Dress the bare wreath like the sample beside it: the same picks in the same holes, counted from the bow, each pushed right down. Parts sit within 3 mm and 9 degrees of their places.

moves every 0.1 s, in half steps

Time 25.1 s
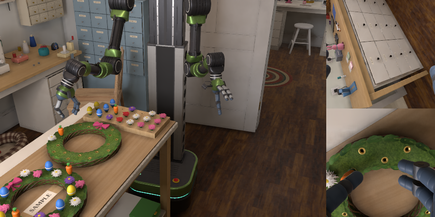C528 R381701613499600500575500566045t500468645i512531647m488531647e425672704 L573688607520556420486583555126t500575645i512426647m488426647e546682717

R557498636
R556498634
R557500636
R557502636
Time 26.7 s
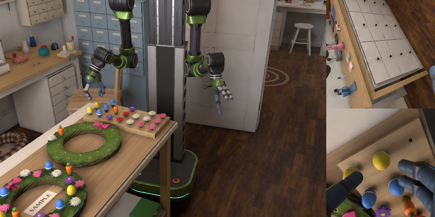C528 R404703667500600501575500566045t500468645i512531647m488531647e444681753 L573688607520556420486583555126t500575645i512426647m488426647e546682716

R500562504499498498500t500505500
R500580504i500494500m500495500
R500574504t500505500i500494500m500495500
R501550502498500501500t500505500i500494500m500495500
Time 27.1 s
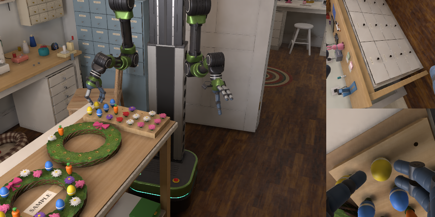C528 R404713667501600501575499566034t500473645i512524647m488525647e445681757 L573688607520556420486583555126t500575645i512426647m488426647e546682716

R501528502t500505500i500494500m500495500
Rt500505500i500494500m500495500
Rt500505500i500494500m500495500
R499496503t500499500i500499500m500494500
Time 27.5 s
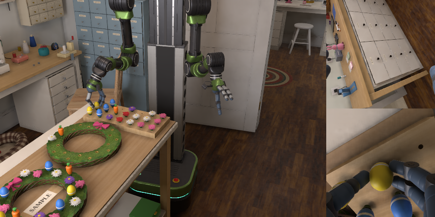C528 R404716667500600500575500566024t500478646i512519647m488520647e446680758 L573688607520556420486583555126t500575645i512426647m488426647e546682716

R499488503t500504498i500496498m500496498
R499476503t500509497i500492497m500494497
R501462502t500511497
R501452502i500494498
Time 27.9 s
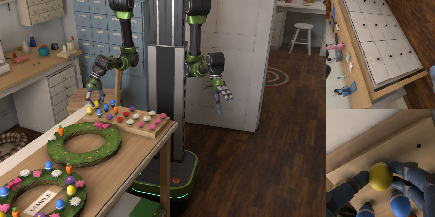C528 R404715667500600500575500566023t500479645i512518647m488519646e446680758 L573688607520556420486583555126t500575645i512426647m488426647e546682716

R500444500t500509497m500494498
R494432490i500493498
R485420474m500493498
R468414444
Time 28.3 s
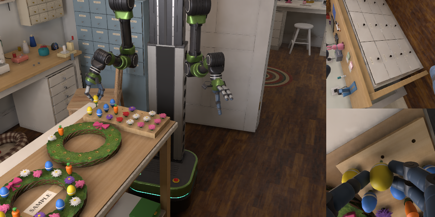C528 R404704666500600500575500566022t500480645i512518647m488519646e444681753 L573688607520556420486583555126t500575645i512426647m488426647e546682716

R453418418
R439432394
R431446380
R427464373
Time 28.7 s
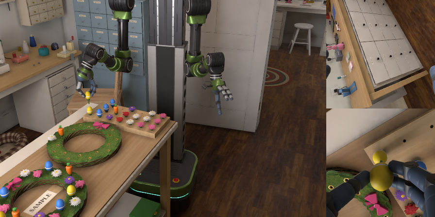C528 R395693652500600500575500566022t500480645i512518647m488519646e436681732 L573688607520556420486583555126t500575645i512426647m488426647e546682716

R425478370
R424488368t500509497i500492497
R426496367t500510497i500491497m500491498
R426500367t500511496i500490496m500490497
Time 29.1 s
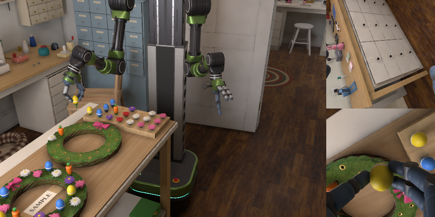C528 R384691631500600501575499566022t500480645i512518647m488519646e427676712 L573688607520556420486583555126t500575645i512426647m488426647e546682717

R429506372t500512496
R436508389
R449508411i500490497
R468506444
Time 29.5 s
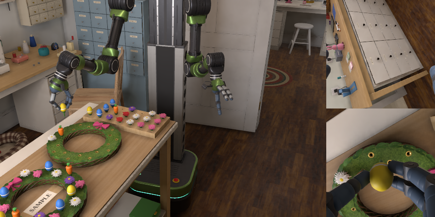C528 R374692615500600501575499566022t500480645i512518646m488519646e420667698 L573688607520556420486583555126t500575645i512426647m488426647e546682717

hold
hold
hold
hold
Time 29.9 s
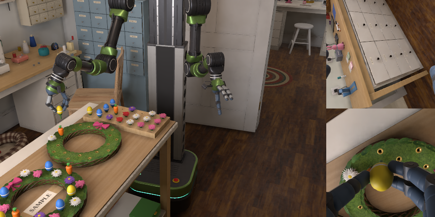C528 R371692609500600500575500566022t500480645i512518646m488519646e418665695 L573688607520556420486583555126t500575645i512426647m488426647e546682717

hold
R500532500
R499562498
R500588500
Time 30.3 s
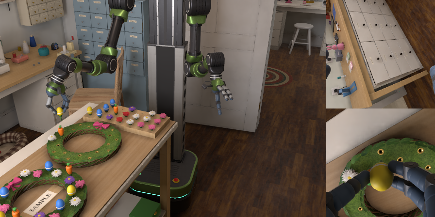C528 R371696609500600500575500566022t500480645i512518646m488519646e419666696 L573688607520556420486583555126t500575645i512426647m488426647e546682717

R500594500
R501588502
R502576503
R502560503
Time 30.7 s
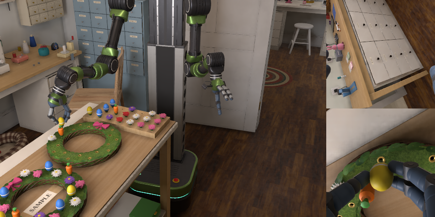C528 R371710609500600500575500566022t500480645i512518646m488519646e420668698 L573688607520556420486583555126t500575645i512426647m488426647e546682717

R502546503
R501530502
hold
hold
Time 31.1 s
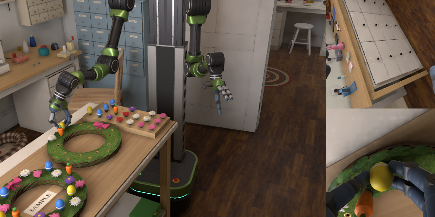C528 R371716609500600500575500566022t500480645i512518646m488519646e420668699 L573688607520556420486583555126t500575645i512426647m488426647e546682717

hold
hold
hold
R499500503t500506498i500495498m500495498
R499496503t500499500i500499500m500499500
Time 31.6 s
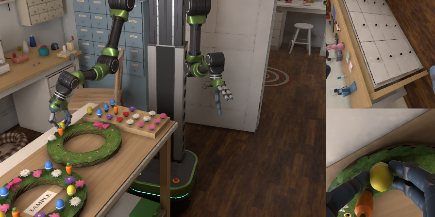C528 R371716609500600500575500566022t500480645i512518646m488519646e420668699 L573688607520556420486583555126t500575645i512426647m488426647e546682717

R499484503t500498500i500501500m500501500
R501470502t500497500i500503500m500503500
R501452502t500497500i500504500m500504500
R503440505t500493500i500510500m500509500
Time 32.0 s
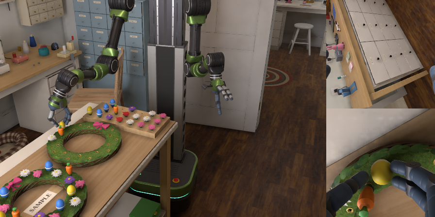C528 R371711609500600500575500566030t500476645i512522647m488523647e420668699 L573688607520556420486583555126t500575645i512426647m488426647e546682717

R519440521t500493500i500510500m500509500
R537448541t500494500
R562460568
R579470590
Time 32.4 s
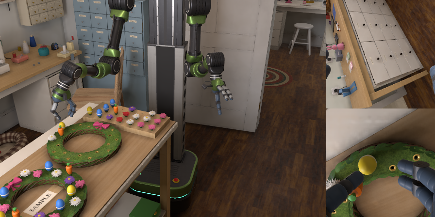C528 R377704615500600500575500566045t500469645i512530647m488530647e422670702 L573688607520556420486583555126t500575645i512426647m488426647e546682717

R593478606
R599484612
R601490615
R602496614
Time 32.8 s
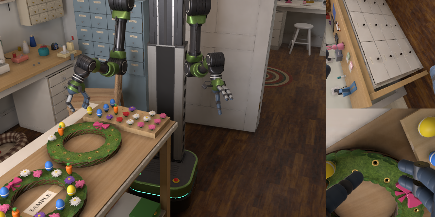C528 R392701631499600499575501566045t500469645i512531647m488531647e431677717 L573688607520556420486583555126t500575645i512426647m488426647e546682717

R603500616
R603502616
R602504614501502497500
R598506610
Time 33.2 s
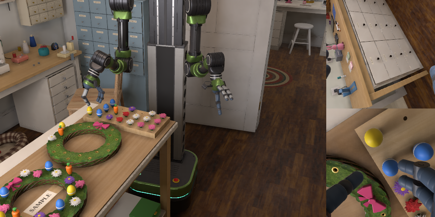C528 R408702648500600499575501566045t500469645i512531647m488531647e438681735 L573688607520556420486583555126t500575645i512426647m488426647e546682717

R583508597
R566510580
R543508551
hold
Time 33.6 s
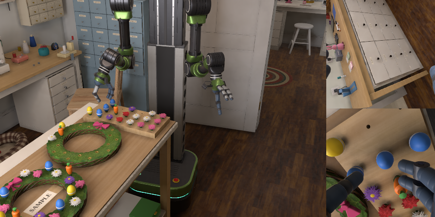C528 R418703659500600499576500565045t500469645i512531647m488531647e441681750 L573688607520556420486583555126t500575645i512426647m488426647e546682716

R509502511
hold
hold
hold
R502530503500498500500t500503500i500496500m500496500
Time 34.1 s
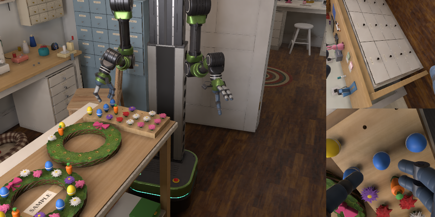C528 R419703660500600500576500565045t500469645i512531647m488531647e441681751 L573688607520556420486583555126t500575645i512426647m488426647e546682716

R502560503501498502500t500504500i500495500m500495500
R502578503t500504500i500495500m500495500
R501574502t500504500i500495500m500495500
R499550503t500504500i500495500m500495500
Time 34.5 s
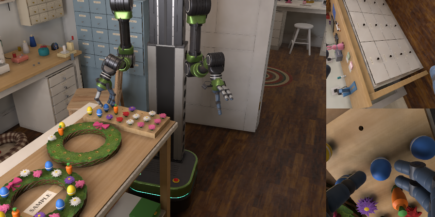C528 R419713660500600501575500566035t500473645i512525647m488525647e442681754 L573688607520556420486583555126t500575645i512426647m488426647e546682716

R499528503t500504500i500495500m500495500
Rt500504500i500495500m500495500
Rt500504500i500495500m500495500
R501494502t500504500i500495500m500495500
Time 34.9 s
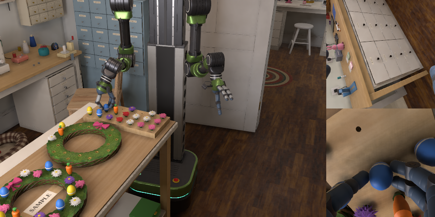C528 R419716661500600500575500566025t500477645i512520647m488520647e442681755 L573688607520556420486583555126t500575645i512426647m488426647e546682716

R501488502t500499500i500499500m500499500
R501474502t500504499i500497499m500497499
R499462503t500509496i500493497m500493497
R499452503t500513495i500491496m500491496
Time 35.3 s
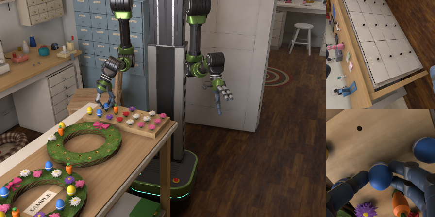C528 R419714661500600500575500566023t500478645i512518647m488518646e442681755 L573688607520556420486583555126t500575645i512426647m488426647e546682716

R498444501t500512496i500491497m500491497
R497432495i500491497
R493420483
R485422462
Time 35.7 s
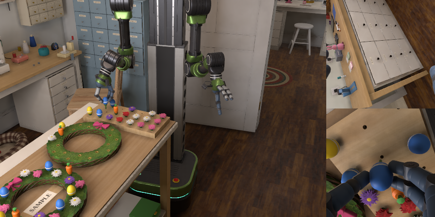C528 R419704660500600500575500566022t500479644i512518646m488518646e441681750 L573688607520556420486583555126t500575645i512426647m488426647e546682716

R478434441
R468456417
R459476397
R452490380
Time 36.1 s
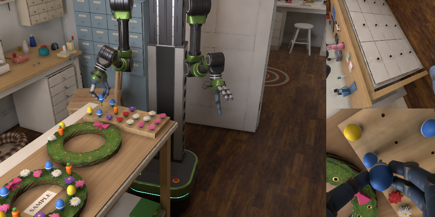C528 R415696651500600500575500566022t500479644i512518646m488518646e439681735 L573688607520556420486583555126t500575645i512426647m488426647e546682716

R449498370
R448510369
R450524377
R460538398
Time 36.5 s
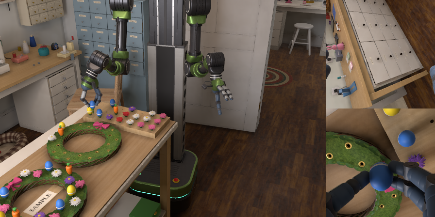C528 R407696631500600501575499566022t500479644i512518646m488518646e435678716 L573688607520556420486583555126t500575645i512426647m488426647e546682716

R470546427
R483538459
R492522482
hold
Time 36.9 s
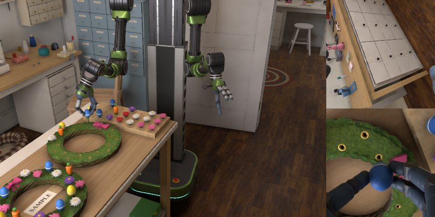C528 R402703619500600501575499566022t500479644i512518646m488518646e433675710 L573688607520556420486583555126t500575645i512426647m488426647e546682717

hold
hold
hold
R500520500
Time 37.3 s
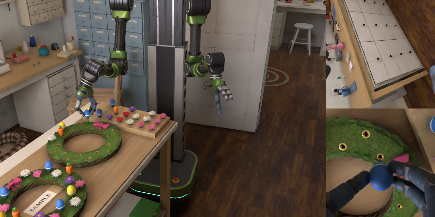C528 R402703619500600500575500566022t500479644i512518646m488518646e433675710 L573688607520556420486583555126t500575645i512426647m488426647e546682717

R500540500497500499500
R500554500
R498558501
R499554503
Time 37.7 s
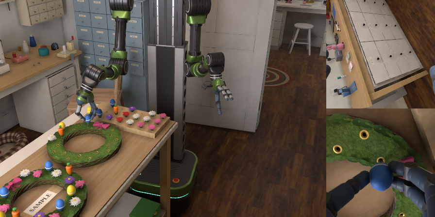C528 R402711618500600500575500566022t500479644i512518646m488518646e433676712 L573688607520556420486583555126t500575645i512426647m488426647e546682717

R499544503500500500500
R499530503
hold
hold
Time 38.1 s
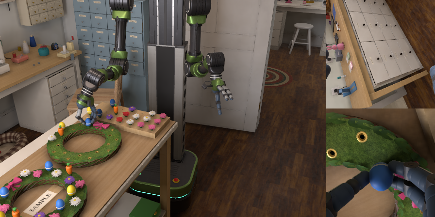C528 R402716618500600500575500566022t500479644i512518646m488518646e434677713 L573688607520556420486583555126t500575645i512426647m488426647e546682717

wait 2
R501500502t500508498i500493498m500493498
R501496502t500503499i500498499m500497499
R501484502t500499500i500501500m500501500
R501470502t500498500i500502500m500502500
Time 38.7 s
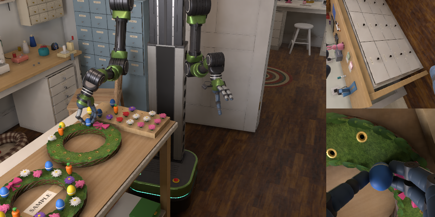C528 R402715618500600500575500566023t500479644i512519646m488519646e434677713 L573688607520556420486583555126t500575645i512426647m488426647e546682717

R501452502t500497500i500503500m500503500
R505442504t500496500i500504500m500504500
R528444512t500488500i500513500m500513500
R558454524t500490501
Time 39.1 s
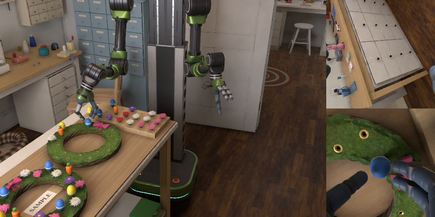C528 R403708619500600499575500566035t500472645i512525646m488525646e434676712 L573688607520556420486583555126t500575645i512426647m488426647e546682717

R594468539i500509500m500509500
R620478549
R637486555t500499500
R646492557502500499500t500499500
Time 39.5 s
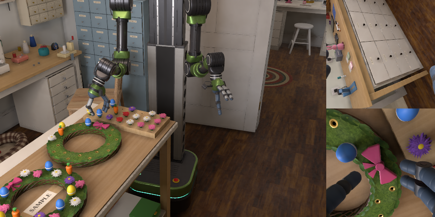C528 R419704624500600499575501566050t500466645i512533646m488533646e438678717 L573688607520556420486583555126t500575645i512426647m488426647e546682717

R647496559
R647498559
R647498559
R647500559
